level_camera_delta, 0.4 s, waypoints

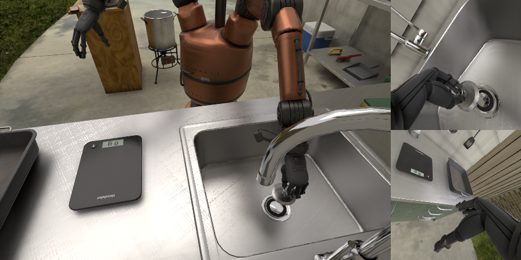R -335 297 694, 0 100 0, -57 0 -82, 81, tips 13 -10 103, 18 89 104, 3 90 105, -11 90 102. L 238 544 315, 1 100 -1, -8 1 100, 12, tips 9 -25 104, 17 -50 106, 2 -50 106, -10 -43 102. Camera 1399, -2 70 72, 100 2 0

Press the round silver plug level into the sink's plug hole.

R500500500 L501564503500500500488t507478492i499515494m501508497r500499500
